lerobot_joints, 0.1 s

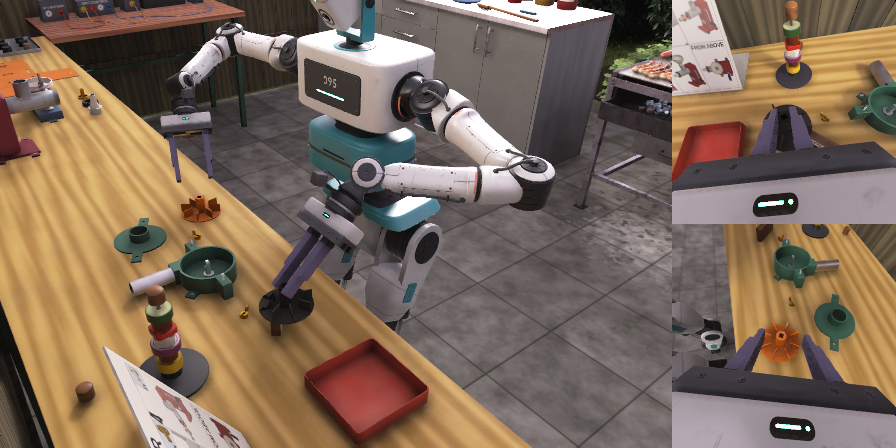R joints 37 90 -48 122 -65 46 -47, 408 -248 97, 30 63 -72, 90 -43 0, 70. L joints 49 76 -54 127 -136 59 54, 536 318 129, 75 -5 -66, -6 -100 0, 21. Torso joints 366. Base. Camera 1023 1011 792, -56 -63 -53, -75 66 0
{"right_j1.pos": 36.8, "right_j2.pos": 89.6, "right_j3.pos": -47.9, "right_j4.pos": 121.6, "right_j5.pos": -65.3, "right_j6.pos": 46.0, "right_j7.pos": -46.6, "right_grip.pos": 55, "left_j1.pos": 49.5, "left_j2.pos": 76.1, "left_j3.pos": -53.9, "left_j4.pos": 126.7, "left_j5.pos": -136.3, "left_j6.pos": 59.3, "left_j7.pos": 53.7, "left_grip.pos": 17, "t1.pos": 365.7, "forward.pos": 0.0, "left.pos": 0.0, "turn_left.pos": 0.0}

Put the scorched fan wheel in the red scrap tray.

{"right_j1.pos": 36.6, "right_j2.pos": 89.7, "right_j3.pos": -48.1, "right_j4.pos": 121.3, "right_j5.pos": -64.4, "right_j6.pos": 46.3, "right_j7.pos": -48.3, "right_grip.pos": 55, "left_j1.pos": 45.9, "left_j2.pos": 83.0, "left_j3.pos": -53.1, "left_j4.pos": 124.7, "left_j5.pos": -137.4, "left_j6.pos": 54.4, "left_j7.pos": 57.5, "left_grip.pos": 0, "t1.pos": 365.7, "forward.pos": 0.0, "left.pos": 0.0, "turn_left.pos": 0.0}
